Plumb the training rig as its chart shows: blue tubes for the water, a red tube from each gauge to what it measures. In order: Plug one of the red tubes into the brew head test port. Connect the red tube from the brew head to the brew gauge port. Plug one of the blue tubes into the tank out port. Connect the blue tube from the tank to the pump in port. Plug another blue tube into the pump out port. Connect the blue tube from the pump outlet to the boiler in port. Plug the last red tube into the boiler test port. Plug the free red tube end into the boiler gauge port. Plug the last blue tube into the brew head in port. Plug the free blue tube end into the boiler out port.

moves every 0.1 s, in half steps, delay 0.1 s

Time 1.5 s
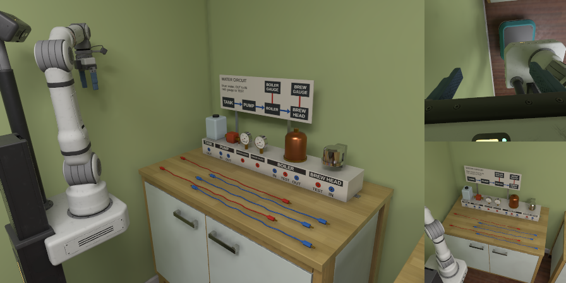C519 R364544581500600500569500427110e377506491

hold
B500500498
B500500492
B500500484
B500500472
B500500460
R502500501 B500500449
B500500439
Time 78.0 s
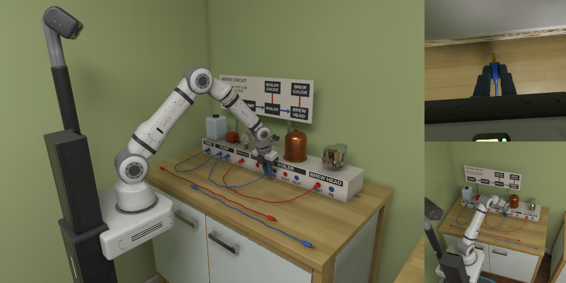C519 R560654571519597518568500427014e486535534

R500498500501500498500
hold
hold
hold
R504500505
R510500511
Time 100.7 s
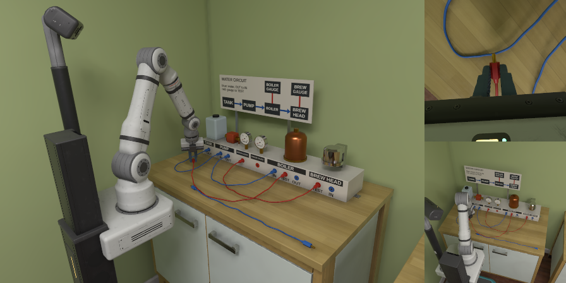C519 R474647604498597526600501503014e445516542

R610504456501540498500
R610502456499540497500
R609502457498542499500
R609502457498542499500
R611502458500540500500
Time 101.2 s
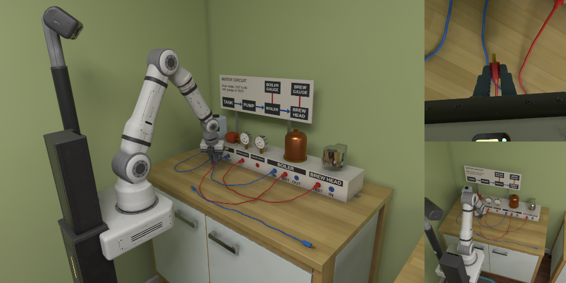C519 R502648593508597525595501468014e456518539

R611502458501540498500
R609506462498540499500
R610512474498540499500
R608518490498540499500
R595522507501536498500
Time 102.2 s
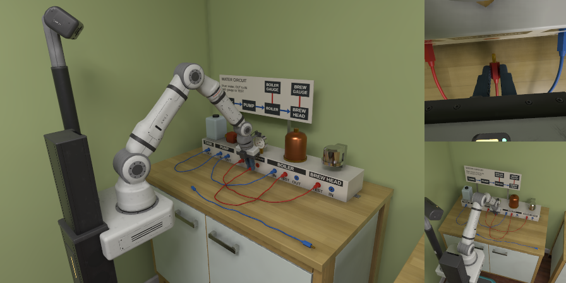C519 R542654590519597517568500427014e477532543

hold
hold
R500498500
hold
hold
R500498500
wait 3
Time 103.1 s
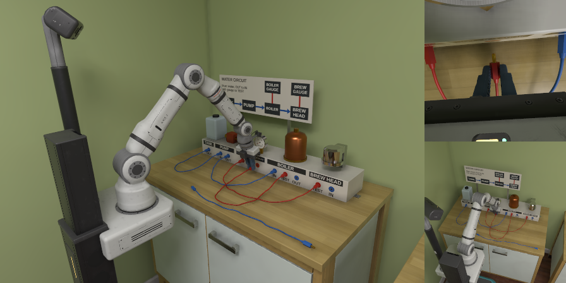C519 R542654590519597517568500427014e476532543

R505500503
R511498509
R513498513
R513498513
R511500512
R513500510
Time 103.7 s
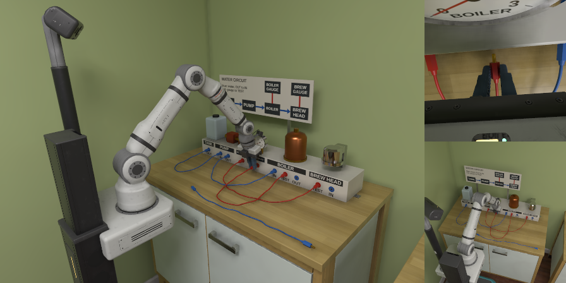C519 R545654592519597517568500427014e478534545

R513500510501500498500
R513500510
R514500511
R517498515
R518500516504502498500
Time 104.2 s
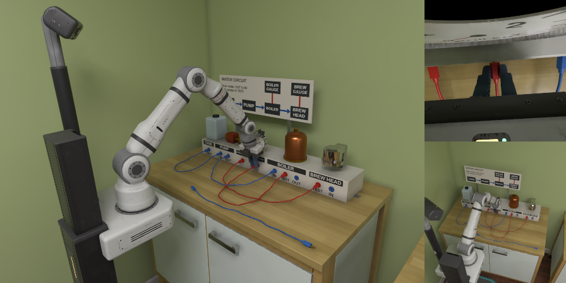C519 R547654594519597517568500427014e479535546

R520500517505502496500
R523500519506500494500
R526500523
R522500518
R522500518504500493500
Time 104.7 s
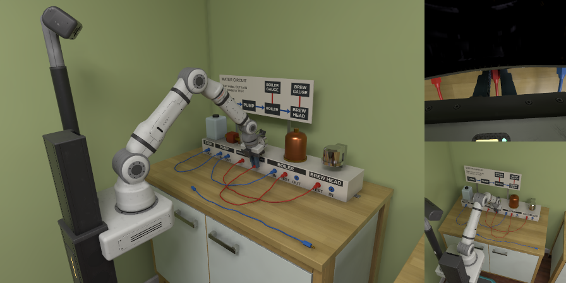C519 R548654596518597518568501427014e480537547

hold
hold
R513500510503500495500
R503500502501500498500
R501498498
R498498496
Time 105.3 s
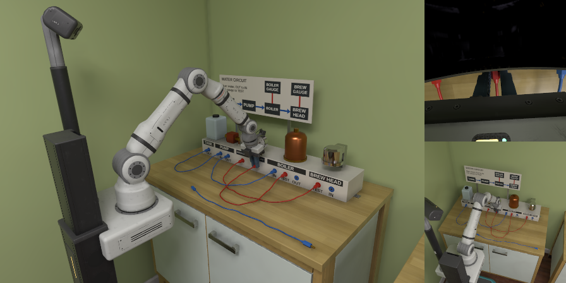C519 R548654596518597518568501427014e480536546

hold
R499498497
hold
hold
R499498497500500500518
hold
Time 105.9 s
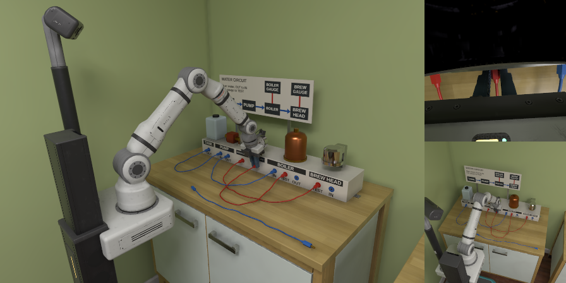C519 R548654596519597518568501427014e480536546

hold
hold
hold
R500500500
hold
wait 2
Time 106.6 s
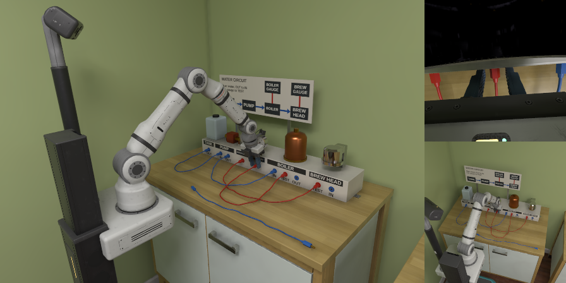C519 R548654595519597518568501427032e479536546

R500500500
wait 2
R493478493
R486456482500502500500
R482434453500510500500
R486434425500520500500
R498448402500530500500
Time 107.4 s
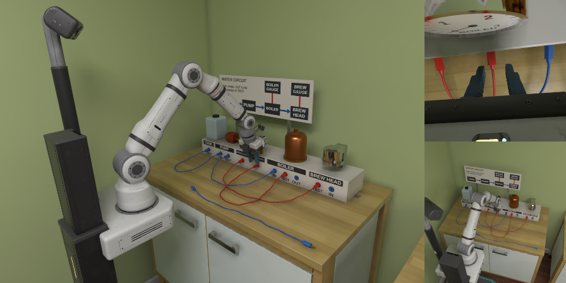C519 R545643587520596517563501422032e473527539

R507472387500534500500
R516492380498538499500
R520500378497540501500
R521504379499540502500
R521506379500538500500
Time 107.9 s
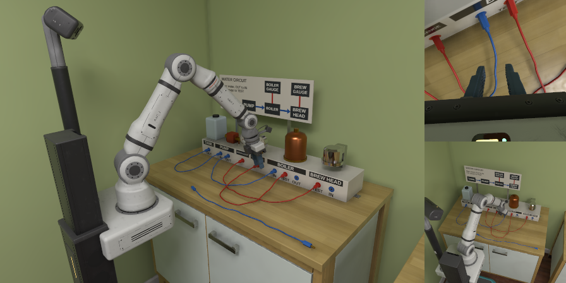C519 R549640558524597510535501406032e471521526

R521506379500538500500
R520506378498540499500
R520506378497540501500
R521506379497540501500
R523506380500538500500
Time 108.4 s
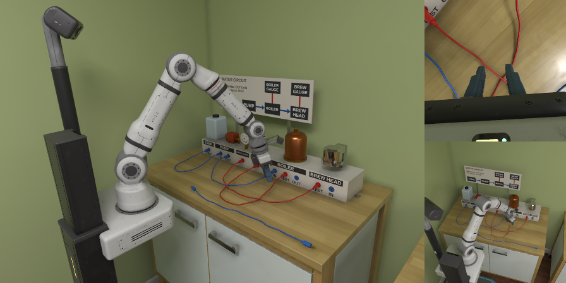C519 R554642527526597501501500400032e473521515

R523508380500538500500
R524510378500538500500
R526512379498540499500
R525514381498540499500
R525512381497540501500
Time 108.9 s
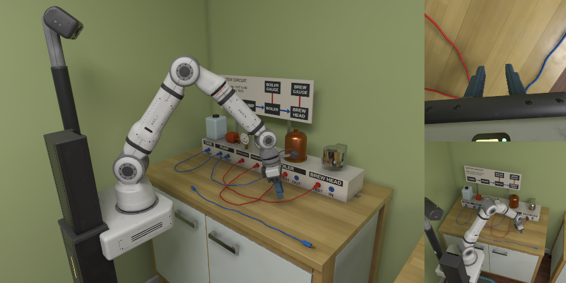C519 R560644497525597492468501405032e478524504

R525512381499540502500
R527512380500538500500
R525512381498538499500
R524512385498538499500
R521510398498534499500
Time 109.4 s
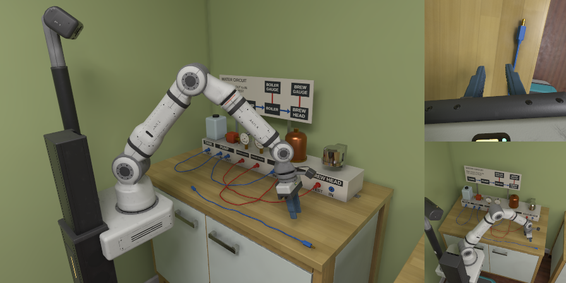C519 R566647467520597484438500422032e486530491

R518510415500528500500
R513506437500520500500
R509504459498512499500
R505500480498506499500
hold
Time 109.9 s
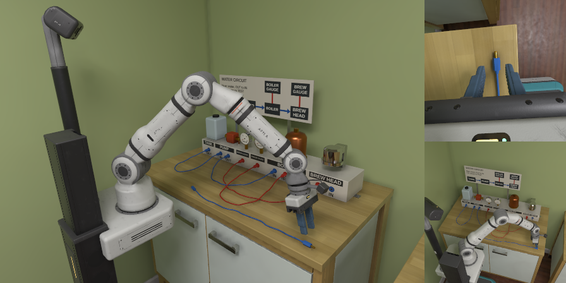C519 R570649452518597481426500433032e489535485

hold
R500500500
hold
R500510500
R497528501
R496548502
R498556503
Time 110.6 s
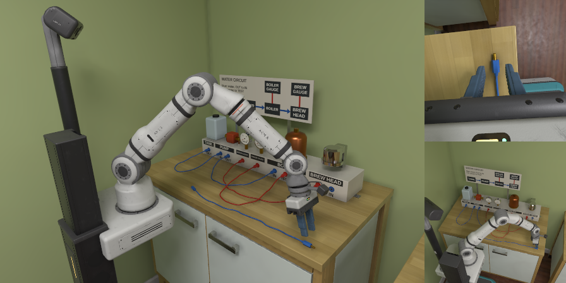C519 R569653452517597481426500433032e491537484

R499552502
R499540502
R500524500
hold
hold
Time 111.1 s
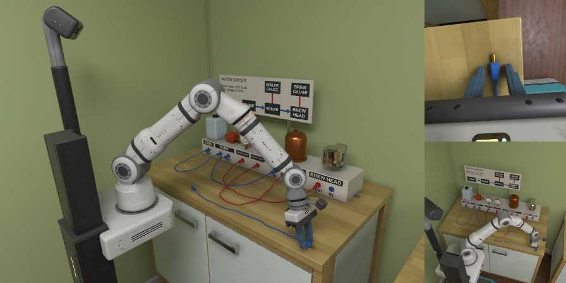C519 R569662453517597481426500433032e495542483

R500502500500500500468
hold
hold
hold
hold
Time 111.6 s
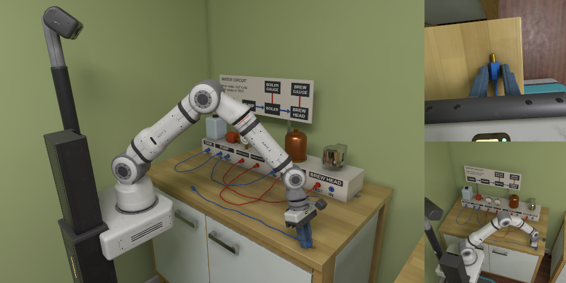C519 R569662453517597481426500433015e495542483

hold
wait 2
R502480504500496500500
R506460509500490500500
R512444519500478500500
R517444529500468500500
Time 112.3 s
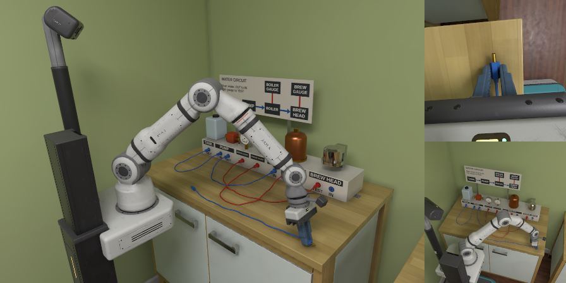C519 R570658454518597482429500430014e492538485

R526452542500460500500
R529462551500458500500
R531476560500458500500
R533484561500460500500
R535494564500460500500
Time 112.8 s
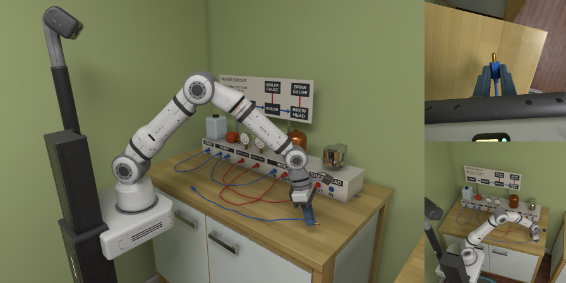C519 R577648466524597489457500410014e491536490

R535498564502460501500
R534502566502458501500
R534502563500458500500
R532502565501458498500
R532502565501460498500
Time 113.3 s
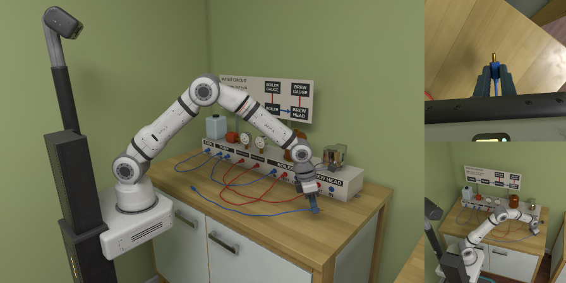C519 R585648482526597498492500400014e495539495

R532502565500460500500
R534502563500460500500
R534504563500458500500
R535506562501458498500
R535508562500458500500
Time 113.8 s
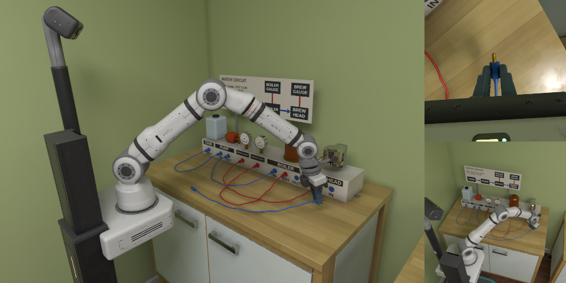C519 R594648498525597507528500404014e500545501

R537510558500460500500
R538514557500460500500
R537516554501462498500
R536516548503464499500
R531516541500470500500
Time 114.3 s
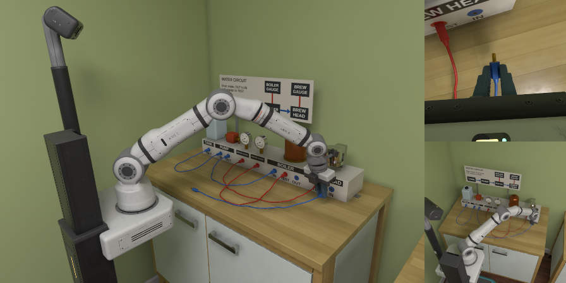C519 R603652513521597515559500419014e508556505

R527514529500482500500
R521512523500492500500
R513506513
hold
hold
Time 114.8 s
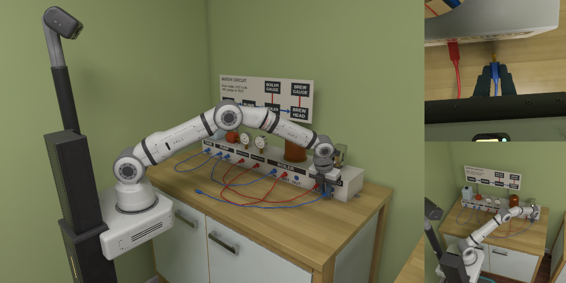C519 R609655519519597518568500427014e511563507

hold
hold
R504500505
R508498510
R511498512
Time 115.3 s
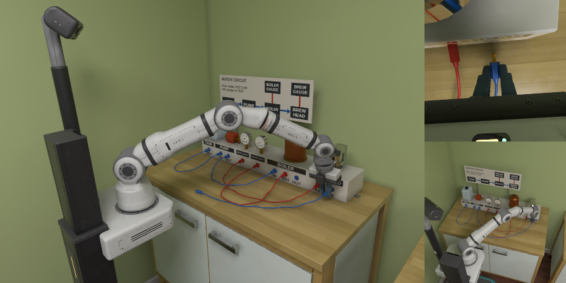C519 R609654520519597518568500427014e512564508

R514498511
R513500510
R511498512
R511498512
R511500512501500498500
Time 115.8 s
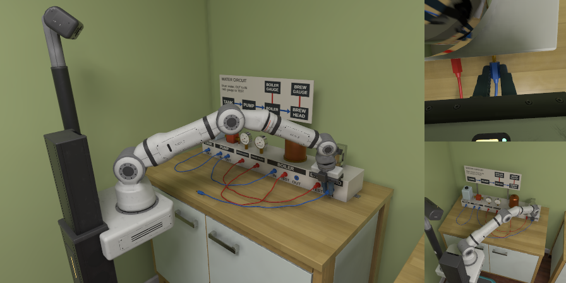C519 R612654523518597518568500427014e513568509

R513500510
R515500514
R518502516502502497500
R520502517503502495500
R523502519
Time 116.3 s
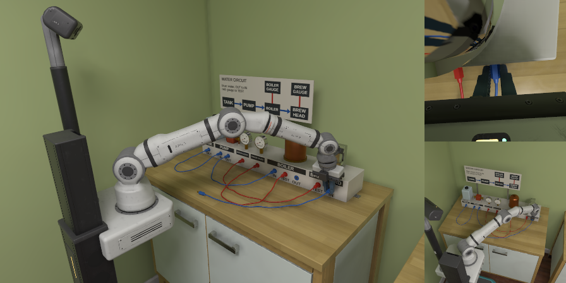C519 R614654524519597518568501426014e515571510

R526502523503500495500
hold
hold
R520502517
hold
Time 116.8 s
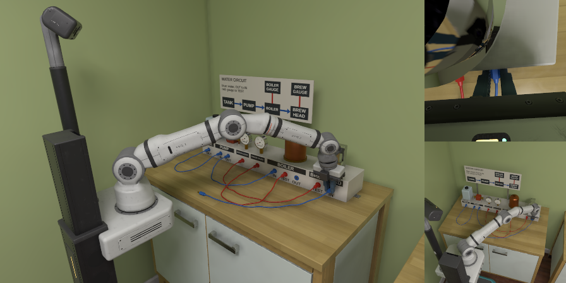C519 R615654525518597518568501427014e515573510

hold
R511502509500500496500
R503502502499500497500
R499500497
R498500496
hold
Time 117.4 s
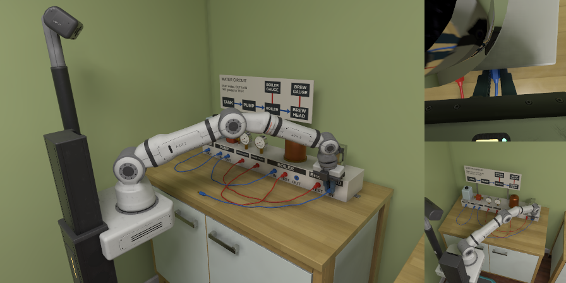C519 R615654525519597518568500427014e514571510

R499500497
hold
hold
R499500497500500500518
hold
hold
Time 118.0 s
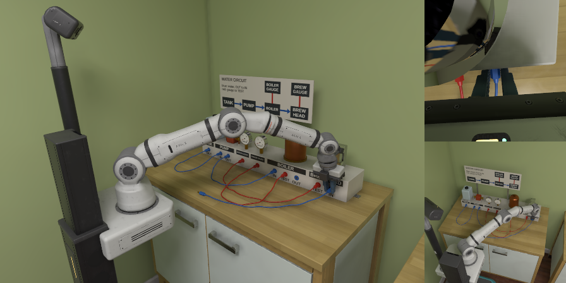C519 R615654524519596518568500427021e514571510

hold
hold
hold
R492480495
R481458488
R460438485500492500500
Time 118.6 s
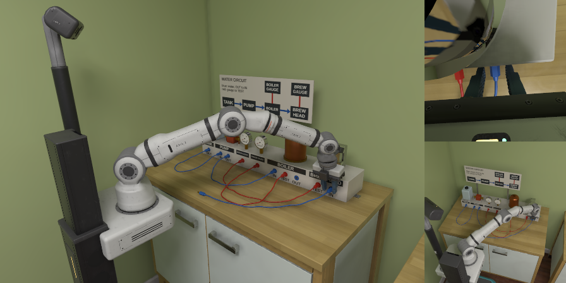C519 R613651523519596518568500427032e513567509

R437434487500482500500
R415448496500472500500
R402466505500464500500
R397486511499460502500
R398496516499460502500
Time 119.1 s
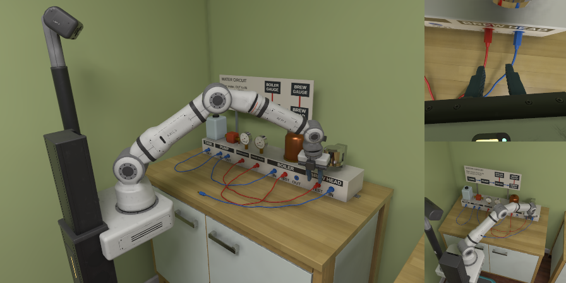C519 R592640523515596522584499446032e500544508

R397502518499460502500
R396504520501460503500
R397504518502460501500
R397506518500460500500
R397504518500460500500
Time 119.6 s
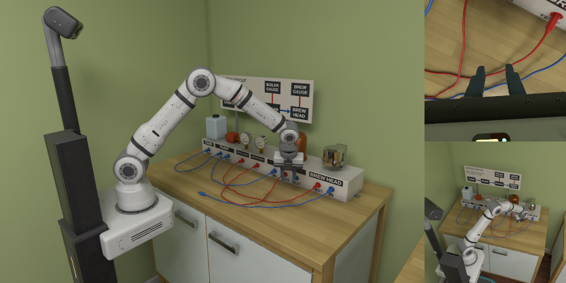C519 R566641527507596526597499478032e487530509

R396504520499460502500
R397506518499460502500
R396508520499460502500
R397508521501460503500
R397508521501462503500
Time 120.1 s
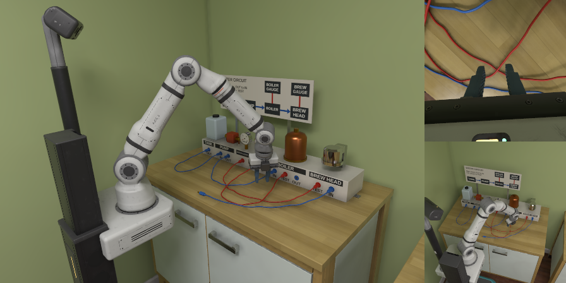C519 R540642532497597526599500513032e475522511

R399508522500462500500
R398510524500460500500
R398510524500460500500
R399512522499460502500
R399510522500460500500
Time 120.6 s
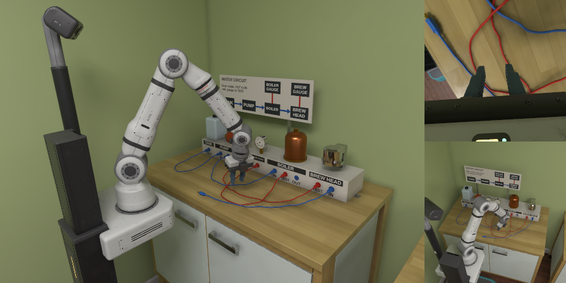C519 R517645538490597524591500542032e466517513

R399510522502460501500
R399510522502462501500
R402510521499464502500
R415508520499466502500
R428508517500472500500
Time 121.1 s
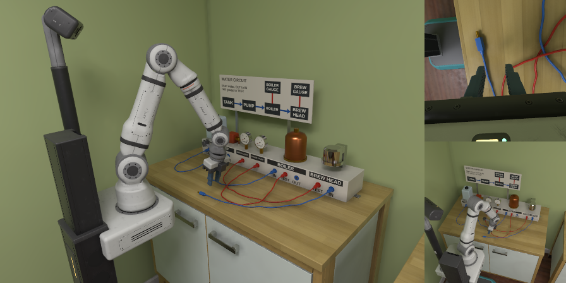C519 R489648543481597518570500572032e455512517

R448506512500480500500
R462504507500488500500
R481502504
R494500501502498501500
hold
